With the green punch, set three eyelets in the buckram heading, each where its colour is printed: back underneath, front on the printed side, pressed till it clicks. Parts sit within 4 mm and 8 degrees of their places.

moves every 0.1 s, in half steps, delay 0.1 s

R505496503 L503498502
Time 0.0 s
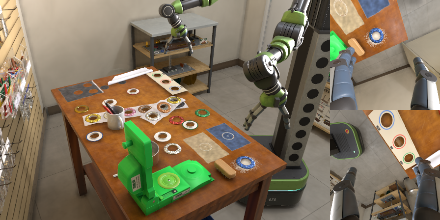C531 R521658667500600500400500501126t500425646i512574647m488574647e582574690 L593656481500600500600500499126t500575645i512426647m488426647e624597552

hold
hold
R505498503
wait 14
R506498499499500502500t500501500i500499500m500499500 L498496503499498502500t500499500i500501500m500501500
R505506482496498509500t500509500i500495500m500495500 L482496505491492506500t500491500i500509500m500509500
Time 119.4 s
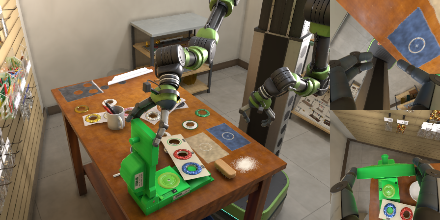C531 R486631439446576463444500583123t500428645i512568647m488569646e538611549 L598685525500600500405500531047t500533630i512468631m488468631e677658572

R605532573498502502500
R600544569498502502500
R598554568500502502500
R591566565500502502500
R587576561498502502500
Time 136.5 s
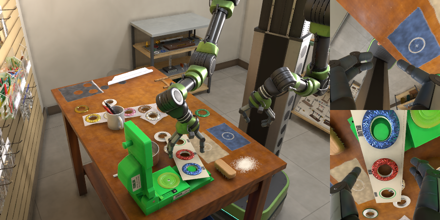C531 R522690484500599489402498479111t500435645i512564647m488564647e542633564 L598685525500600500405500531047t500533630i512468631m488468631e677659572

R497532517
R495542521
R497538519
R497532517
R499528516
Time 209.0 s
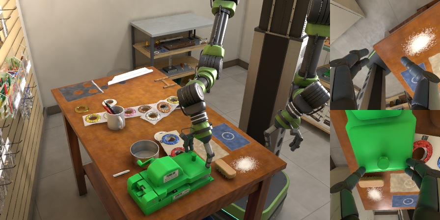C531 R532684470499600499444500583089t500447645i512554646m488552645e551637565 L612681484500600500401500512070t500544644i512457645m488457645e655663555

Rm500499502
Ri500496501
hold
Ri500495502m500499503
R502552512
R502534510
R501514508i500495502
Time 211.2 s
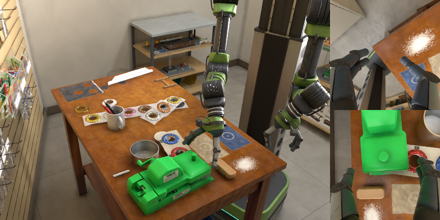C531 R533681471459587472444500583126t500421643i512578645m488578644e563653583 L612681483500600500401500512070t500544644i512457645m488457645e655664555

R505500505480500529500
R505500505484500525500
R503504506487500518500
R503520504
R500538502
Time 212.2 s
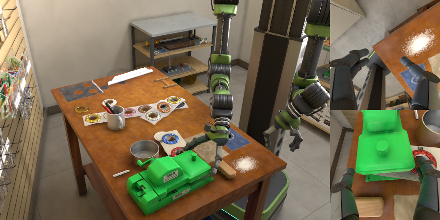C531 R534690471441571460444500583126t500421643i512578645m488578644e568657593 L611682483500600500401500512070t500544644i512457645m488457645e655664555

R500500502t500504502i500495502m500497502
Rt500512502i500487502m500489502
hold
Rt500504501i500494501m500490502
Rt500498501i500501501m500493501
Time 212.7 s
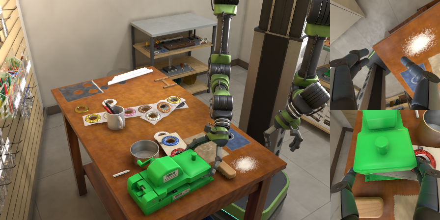C531 R534690471441571460444500583124t500428645i512569646m488571646e568657593 L612682483500600500401500512070t500544644i512457645m488457645e655664555

Rt500506502i500495501m500498501
Rt500512503i500492502m500496502
Rt500513503i500492502
R498496502t500510503i500492502m500495502
R496480503t500509502i500491502m500494501
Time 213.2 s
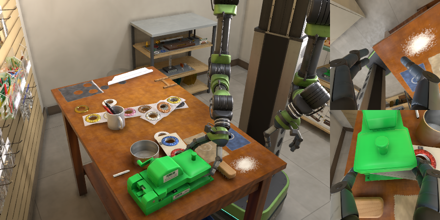C531 R534690471442571460444500583122t500430645i512569646m488569647e568657593 L612682483500600500401500512070t500544644i512457645m488457645e655664555

R494458501
R487422496500500500500
R480394489502500498500
R471376482
R462374478502500498500
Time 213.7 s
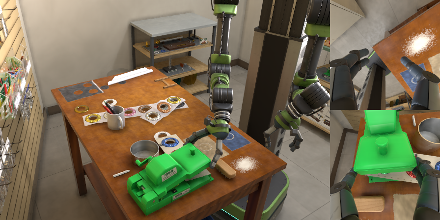C531 R532680470442572461444500583122t500429645i512569646m488568646e567656591 L612681483500600500401500512070t500544644i512457645m488457645e655664555

R451378471
R442384465502500498500
R433390460
R426398455502500498500
R419408450
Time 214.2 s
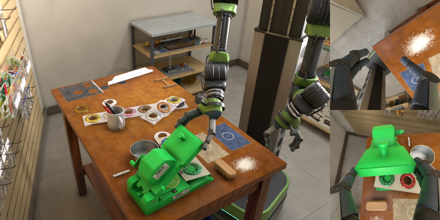C531 R522654463444573461444501583122t500429645i512569646m488569646e561648576 L612682483500600500401500512070t500544644i512457645m488457645e655664555

R413416447504500499500
R408428444
R404438440502498500500
R399452437502498498500
R397462437
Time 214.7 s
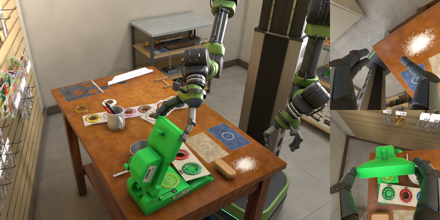C531 R503636450445575463444500583122t500430645i512569646m488570646e549631559 L612682483500600500401500512070t500544644i512457645m488457645e655664555

R404474440502500498500
R415484447
R430492456m500492503
R446496468t500507502i500494501m500494502
R469496485500498502500t500502501i500498501m500498501
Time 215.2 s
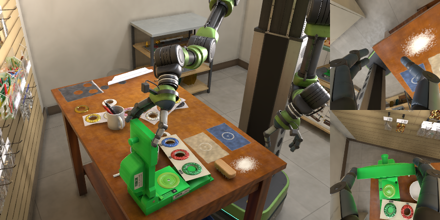C531 R482631436447577464445501583122t500430645i512568646m488570646e537607548 L611682483500600500401500512070t500544644i512457645m488457645e655664555

R487496496t500499500i500501500m500501500
Rt500498500i500503500m500502500
Rt500497500i500504500m500504500
Rt500496500i500505500m500504500
Rt500489496i500510496m500510496
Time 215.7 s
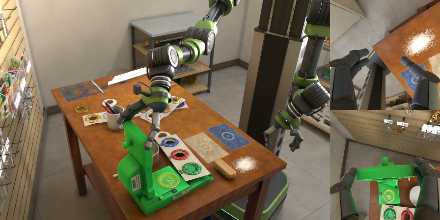C531 R478631433447576464444500583126t500426644i512571646m488572646e534600546 L612682483500600500401500512070t500544644i512457645m488457645e655664555

R503500504i500510495m500510495
Rm500507496
hold
Rt500500499
hold
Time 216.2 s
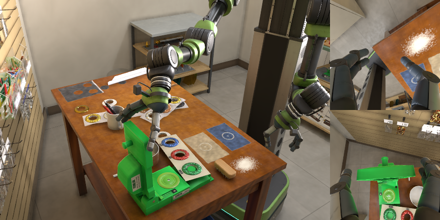C531 R478631433447576464444500583126t500416640i512583641m488583641e534601546 L612682483500600500401500512070t500544644i512457645m488457645e655664555

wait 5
R510484511
R521470519
R533460531
R542462546
R547482569
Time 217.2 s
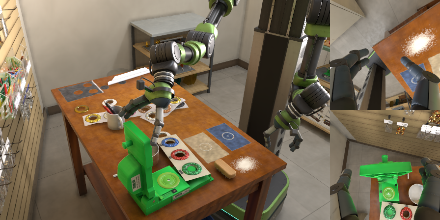C531 R481627436447576464444500583126t500416640i512583641m488583641e536605547 L611682483500600500401500512070t500544644i512457645m488457645e655664555

R549504591
R549518606
R550522612
R550524612
R550524612
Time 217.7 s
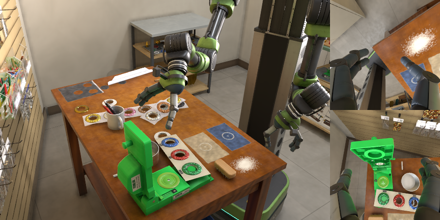C531 R492627455447576463443500582126t500416640i512583641m488583641e542627559 L612682483500600500401500512070t500544644i512457645m488457645e655664555

R550524610
R549522604
R540520587
R531514566
R516508540
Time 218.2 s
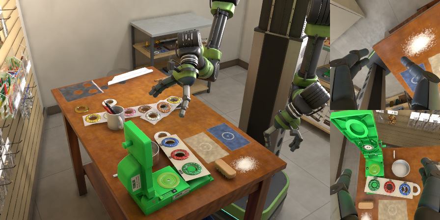C531 R503632478446576463443500582126t500416640i512583641m488583641e549644574 L612682483500600500401500512070t500544644i512457645m488457645e655664555

hold
hold
hold
hold
hold
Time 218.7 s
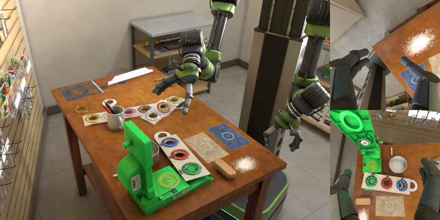C531 R504633483447576464444500583126t500416640i512583641m488583641e551647577 L611682483500600500401500512070t500544644i512457645m488457645e655664555

hold
hold
hold
hold
hold
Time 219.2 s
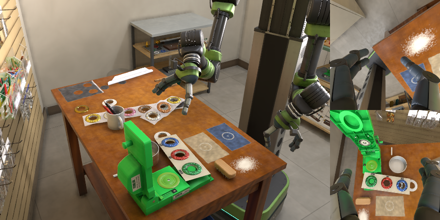C531 R505633483447576464444500583126t500416640i512583641m488583641e551647577 L611682483500600500401500512070t500544644i512457645m488457645e655664555

hold
hold
hold
hold
hold
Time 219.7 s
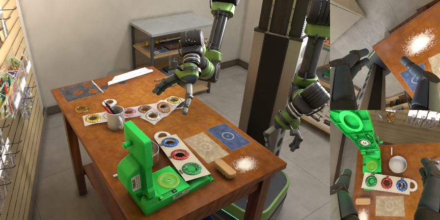C531 R505633483447576464444500583126t500416640i512583641m488583641e551647577 L611682483500600500401500512070t500544644i512457645m488457645e655664555

done
